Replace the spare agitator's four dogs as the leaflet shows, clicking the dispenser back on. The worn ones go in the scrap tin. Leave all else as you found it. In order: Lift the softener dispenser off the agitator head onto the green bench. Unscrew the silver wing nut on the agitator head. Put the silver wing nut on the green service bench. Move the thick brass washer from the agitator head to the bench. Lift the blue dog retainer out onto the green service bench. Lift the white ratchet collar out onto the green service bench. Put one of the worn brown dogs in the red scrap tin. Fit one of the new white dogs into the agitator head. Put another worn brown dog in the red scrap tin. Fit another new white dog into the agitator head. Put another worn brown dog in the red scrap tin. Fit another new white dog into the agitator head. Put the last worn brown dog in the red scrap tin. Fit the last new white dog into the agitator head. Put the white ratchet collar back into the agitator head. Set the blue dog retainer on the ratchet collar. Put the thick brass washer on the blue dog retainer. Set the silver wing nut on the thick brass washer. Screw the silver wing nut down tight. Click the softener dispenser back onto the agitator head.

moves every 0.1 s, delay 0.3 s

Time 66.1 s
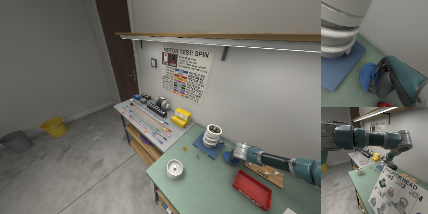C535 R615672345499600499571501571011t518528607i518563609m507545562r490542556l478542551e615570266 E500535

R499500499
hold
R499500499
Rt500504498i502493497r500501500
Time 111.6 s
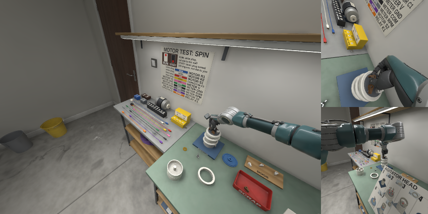C535 R585634378500600500510500599000t515535624i516558626m506544571r490540562l479539556e608557279 E500535

R499494498t501506498m500500497r500501498l500501498
R499490498
R499487499
R498485499m500501499r499501499l500501499
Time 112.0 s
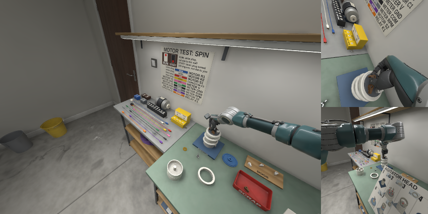C535 R585633378500600500511500599000t515536624i516558626m506544567r490540560l479539554e609557279 E500535

R498479498
R499474496499502500500
R504471489500508500500e506487489
R509472479500516500500
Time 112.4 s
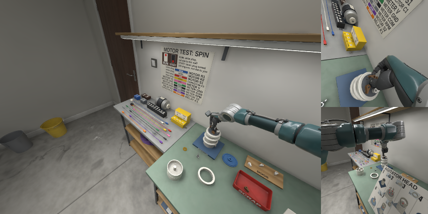C535 R585628378500600500510500599001t515535624i516558625m506544566r490541558l478541553e609556278 E500535

R515479468500525500500
R518487462500531500500
R519496460500533500500
R519503460500534500500
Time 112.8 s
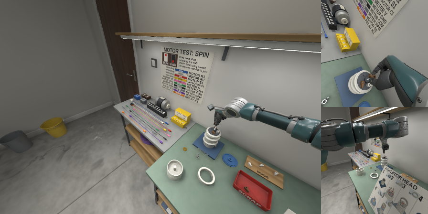C535 R588617372500600500526500597001t515535624i516558625m506545565r490541558l478541553e612551273 E500535

R519513460500534500500
R519521459499534500500e506505488
R519528459499533500500e504506492
R518531460500532500500e503508494
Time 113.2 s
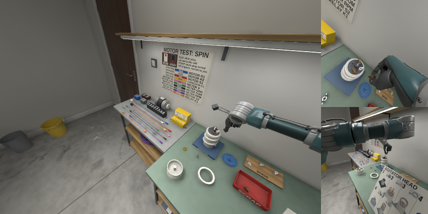C535 R596616356500600501567500574001t515535624i516558625m506545565r490541558l478541553e616552265 E500535

R518533461500532500500e503509494
R519532461499532500500
R518531461499532500500
R518531461500532500500
